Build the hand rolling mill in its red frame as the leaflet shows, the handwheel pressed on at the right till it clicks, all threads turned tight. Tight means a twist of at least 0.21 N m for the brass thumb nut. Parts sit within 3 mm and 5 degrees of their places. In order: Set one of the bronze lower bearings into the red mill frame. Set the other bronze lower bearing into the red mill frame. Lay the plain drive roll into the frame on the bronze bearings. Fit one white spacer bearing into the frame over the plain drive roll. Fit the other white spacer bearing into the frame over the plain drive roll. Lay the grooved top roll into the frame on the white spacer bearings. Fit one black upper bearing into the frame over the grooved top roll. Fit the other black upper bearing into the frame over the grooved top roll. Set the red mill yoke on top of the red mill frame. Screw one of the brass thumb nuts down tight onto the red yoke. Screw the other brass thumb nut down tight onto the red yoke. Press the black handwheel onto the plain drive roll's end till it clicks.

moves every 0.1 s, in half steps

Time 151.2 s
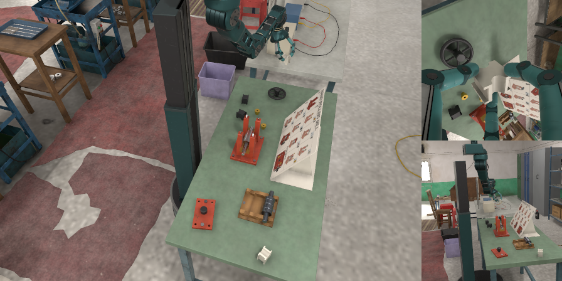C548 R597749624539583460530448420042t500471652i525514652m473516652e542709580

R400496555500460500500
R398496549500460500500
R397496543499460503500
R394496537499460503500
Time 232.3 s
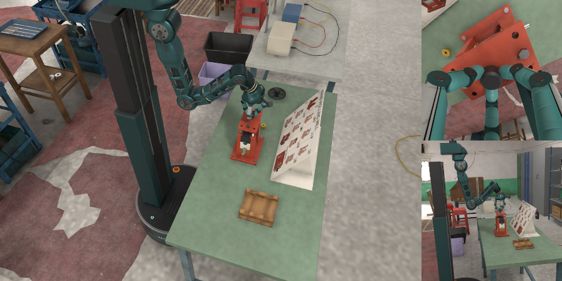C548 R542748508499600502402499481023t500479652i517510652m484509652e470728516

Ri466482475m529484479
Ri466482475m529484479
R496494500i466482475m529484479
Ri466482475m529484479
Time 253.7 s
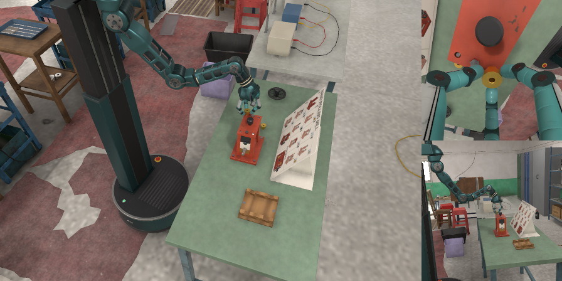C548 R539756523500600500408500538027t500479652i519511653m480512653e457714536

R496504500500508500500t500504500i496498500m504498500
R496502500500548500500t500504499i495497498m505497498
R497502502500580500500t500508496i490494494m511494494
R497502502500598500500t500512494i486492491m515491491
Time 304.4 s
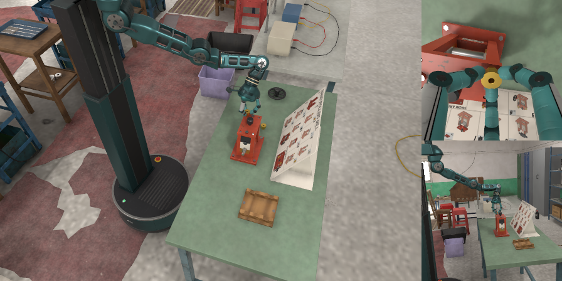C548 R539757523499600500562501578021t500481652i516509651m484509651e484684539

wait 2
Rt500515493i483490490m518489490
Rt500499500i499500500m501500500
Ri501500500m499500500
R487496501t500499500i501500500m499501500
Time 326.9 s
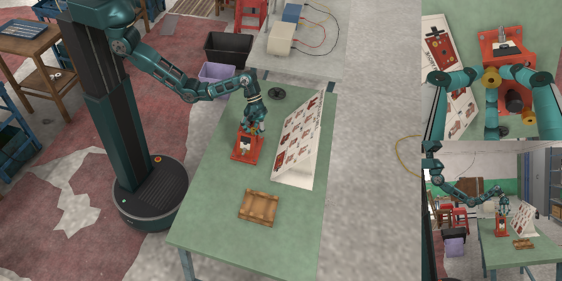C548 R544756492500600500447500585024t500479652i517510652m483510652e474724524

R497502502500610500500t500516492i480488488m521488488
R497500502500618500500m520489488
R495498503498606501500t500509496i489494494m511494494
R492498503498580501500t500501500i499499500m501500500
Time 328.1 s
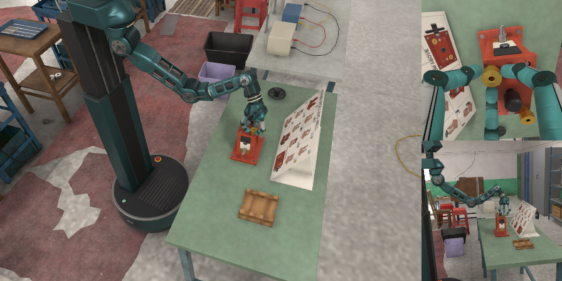C548 R544756493500600500439500579028t500477652i519511652m481511652e474724523

R494502499499454498500
R497502502500480500500t500502499i497498498m502499499
Rt500507497i491495495m509495496
Rt500511495i485492492m515492492
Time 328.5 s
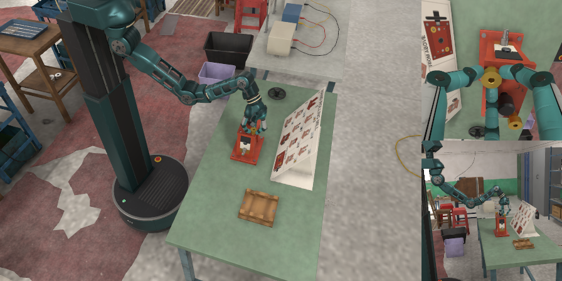C548 R544756492500600500428500569024t500479652i517510652m483510652e472726522

Rt500511495
R497500502500512500500
R497500502500534500500
R497500502500562500500
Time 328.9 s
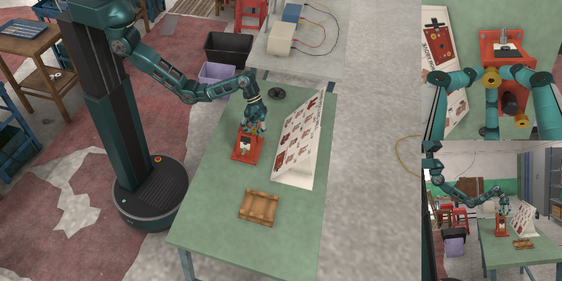C548 R544756492500600500441499581023t500480652i517510652m483510651e473725523

R497500502500592500500
R497500502500610500500t500511495i485491492m514492492
R495500503498618501500t500513494i483490491m516491491
R495500503498606501500t500507497i490494496m509495496
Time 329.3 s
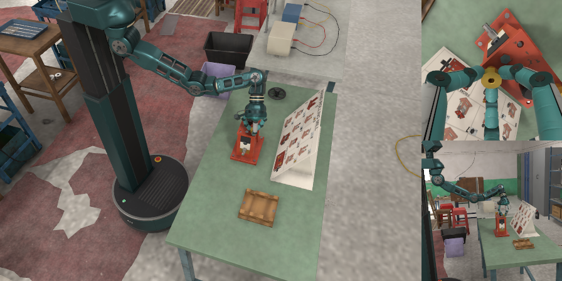C548 R544756492500600501506499600022t500480652i517510652m483510651e480715524

R492498503498578501500t500501500i499500500m501500500
Rt500499500i501501500m499501500
R494498501500488500500t500498500i501501500m499501500
R495498503500444500500i502501499m499501499
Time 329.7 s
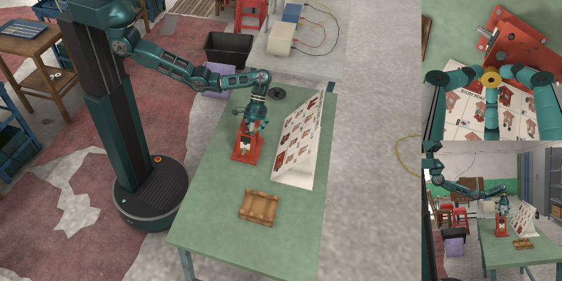C548 R544756492500600500530500596027t500477652i519511652m482511652e484708524

R495498503500408500500t500498500m498501500
R494498501500388500500i502501500
R494500499500382500500t500499499i501501500
R496502500499394498500t500504500i498499501m503499501
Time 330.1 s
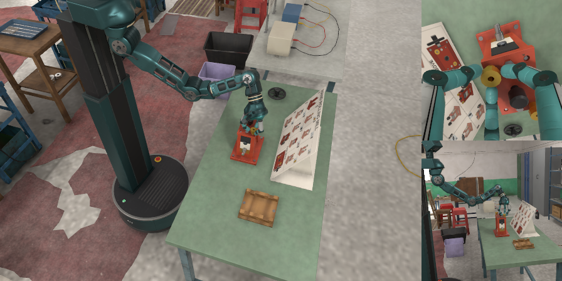C548 R544756493499600500452499588030t500476652i520512652m480511652e476722524

R496504500499422498500i497498501
Rt500503501
R497502502500514500500t500501500i498499499m502499499
R497502502502558499500t500508496i490494494m511494494
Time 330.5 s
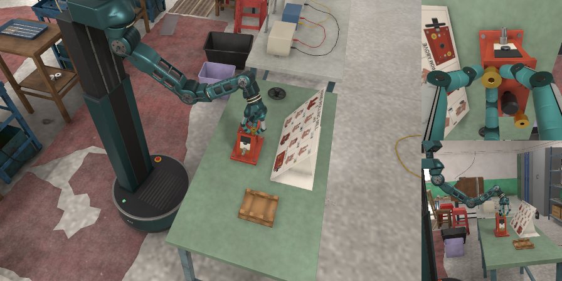C548 R544756492500600500436500577026t500478653i518511653m482510653e472725523

R497502502500592500500t500514493i482490489m518489489
R497500502500612500500t500516492i480489488m520488488
R497498502500618500500m519489489
R494498501498606501500t500509496i489494495m511494495
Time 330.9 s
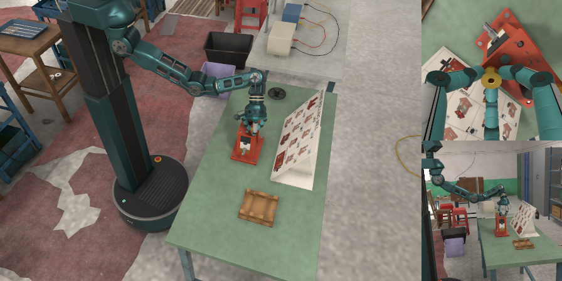C548 R544756492501600501516499599022t500479652i517510651m484509651e480715524

R492498503498578501500t500501500i499499500m501500500
R492496503t500499500i501500500m499501500
R492496503501486502500t500498500i501501500m498501500
R494496501501442502500t500498500i502501500
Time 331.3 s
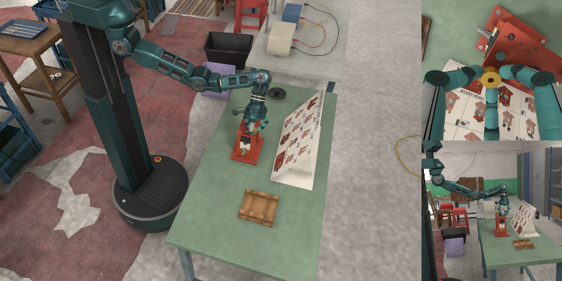C548 R544756492500600501529499596027t500477652i518511652m482511652e484708524

R497498502500408500500m499501500
R495500503499390498500t500499500
R494500501499384498500
R494502499499394498500t500504500i497498500m503498500
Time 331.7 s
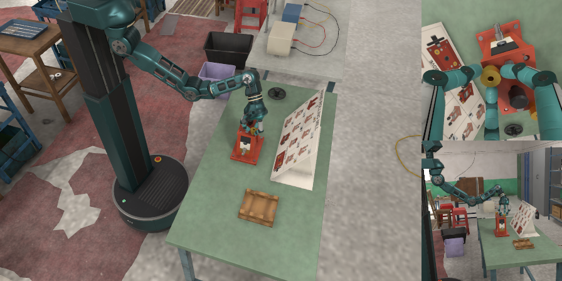C548 R544756493500600500452500588029t500476652i520511652m481511652e475722524

R496502498499422498500t500500501
R497502499t500499500
R497502502500512500500t500504498i495497497m505497497
R497502502500556500500t500512495i487492493m513492493
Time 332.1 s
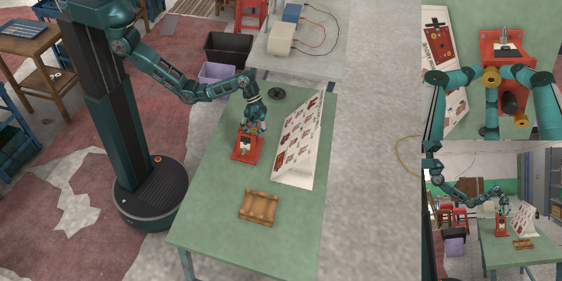C548 R544756492500600500436500577026t500477652i518510652m483510652e472725523

R497502502500592500500t500518492i480488488m520488488
R497502502500612500500t500514494i483490490m517490490
R497500502500618500500t500515493i481489489m519489489
R494498501498606501500t500508497i489494495m511494495
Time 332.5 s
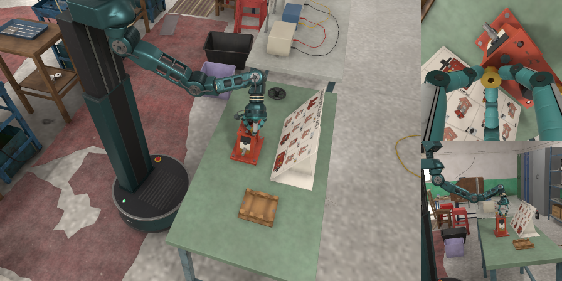C548 R544756492501600501516499599022t500479651i517510651m484509651e480715525

R492498503498578501500t500501500i499499500m501499500
Rt500499500i501500500m499500500
R493498500501488502500t500499500i501501500m499501500
R494498501501444502500t500498499i502501499m498501499
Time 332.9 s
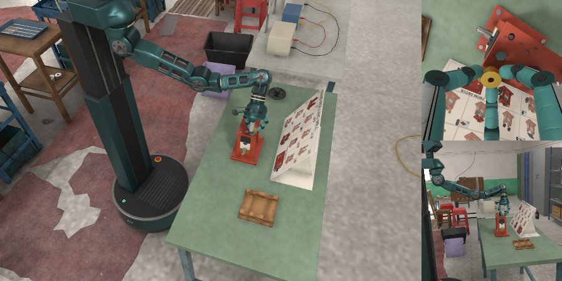C548 R544756492500600500535500594026t500477652i518511652m482510652e484708524

R495498503500408500500
R495500503499388498500
R496500500499382498500
R494500499500396500500t500502501i499499501m501499501
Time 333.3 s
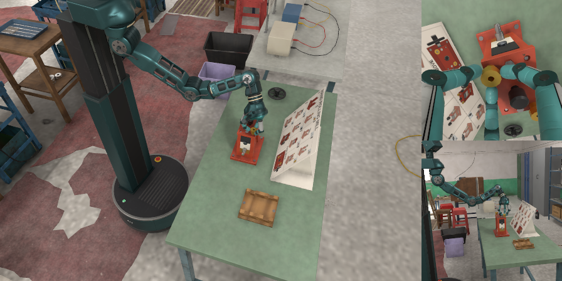C548 R544756493500600500452500587029t500476651i520511651m481511651e475722524

R494502499500422500500
R497504499499452498500t500503501
Rt500504501i497498501m503498501
R497500502502496499500t500502499i498499499m502499499
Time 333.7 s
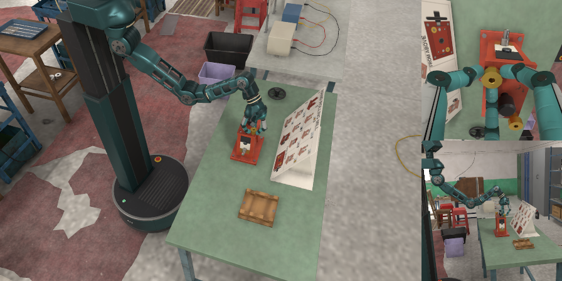C548 R544756492500600499428500570026t500478653i519511652m482511652e472726522

Rt500507496i490495495m509495495
Rt500512494i484491491m516491491
R497500502500512500500t500515493i482489490m518490490
R497500502500534500500
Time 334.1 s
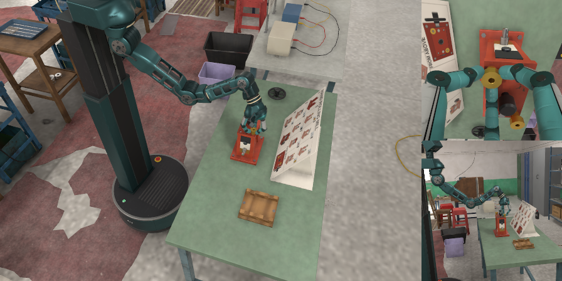C548 R544756492500600501433499574023t500480652i517510651m484509651e472726522

R497500502500562500500
R497500502500592500500
R497500502498610501500i482490490m518490490
R495500503498618501500t500515493i481489489m519489489
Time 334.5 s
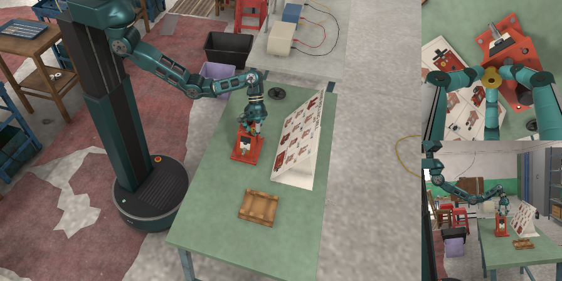C548 R544756492500600501495499600022t500480652i517510651m484509651e478719524

R492498503498606501500t500508497i489494495m511494495
R492498503498578501500t500501500i499499500m501499500
Rt500499500i501500500m499500500
R492496503500486500500t500499500i501501500m499501500
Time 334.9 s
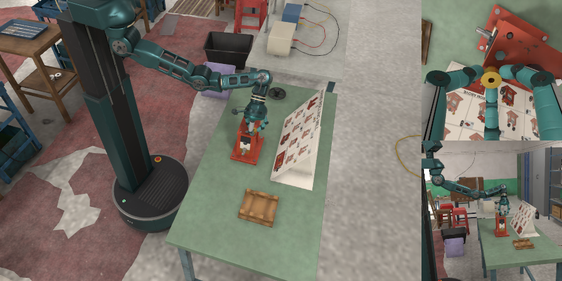C548 R544756492500600500538500592026t500478652i518511652m482510652e485707524

R495496503500442500500t500498499i502501499m498501499
R497498502500408500500
R496500500500390500500
R493500500500382500500
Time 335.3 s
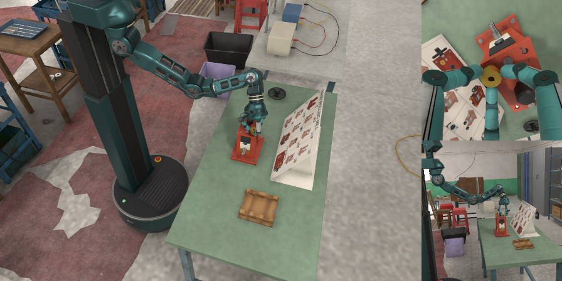C548 R544756493500600500471500596029t500476651i520511651m481511651e478719525

R496502500499394498500t500502501i499499501m502499501
R496502500499422498500
R496502500t500503501i498499501m502499501
R496502500500514500500t500499500i497498500m502499500
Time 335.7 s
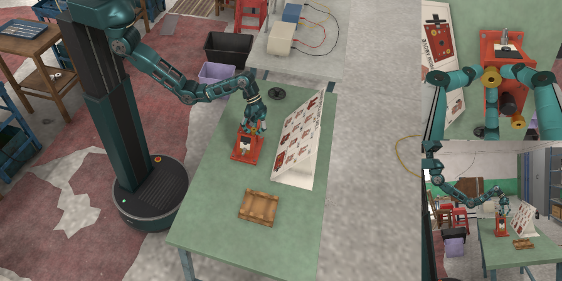C548 R544756492500600500432500573027t500477653i519511652m482511652e472726523

R497504502502558499500t500502499i498499499m502499499
R497502502500592500500t500508497i492495496m510494495
R497500502500612500500t500514494i485491492m516491491
R497498502500618500500t500517492i480489489m520488488
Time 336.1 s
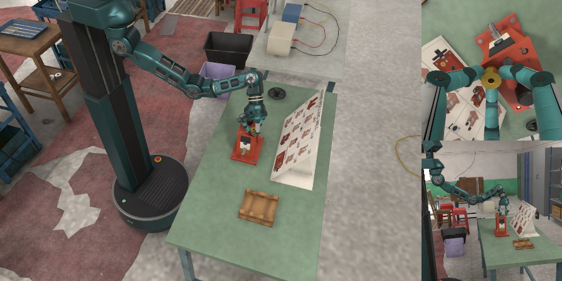C548 R544757492500600501496499600023t500479652i517510651m484509651e478719525

R494498501498606501500t500509496i489494494m511494494
R494496501498578501500t500499500i499500500m501500500
Rt500498500i502501500m498501500
R492496503500488500500t500498500i502501500m498501500
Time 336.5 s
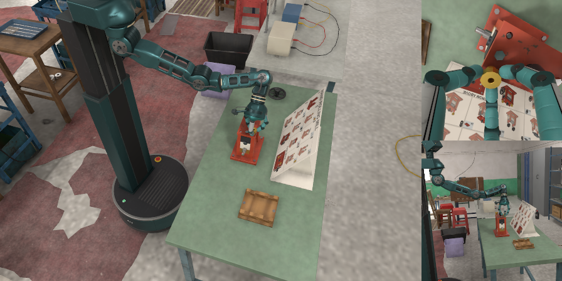C548 R544756492500600500539500592027t500477652i519511652m482510652e485707524

R494496501500442500500t500498500i502501500m498501500
R497498502500408500500t500498500i502501500m498501500
R496500500500388500500
R494500501500382500500m498501500
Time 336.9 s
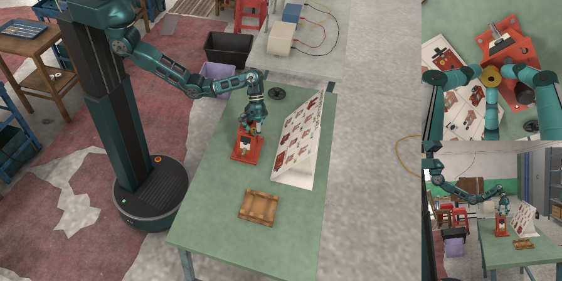C548 R544756493499600501471499596031t500475652i520512652m480511652e478719525

R496502500499394498500t500504501i497498501m503498501
R494502499499422498500i497498501m503498501
R494502499t500504500
R497502502502514499500t500503499i497498499m503498499
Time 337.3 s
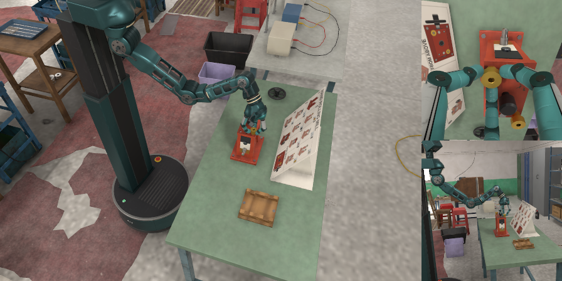C548 R544756492500600500433500574026t500478653i518511653m482511653e472725523

R497504502502558499500t500509496i489494494m511494494
R497502502500592500500t500515493i482490489m518489489
R497500502498612501500t500512494i484491491m515491491
R497500502498618501500t500514494i483491491m517490491
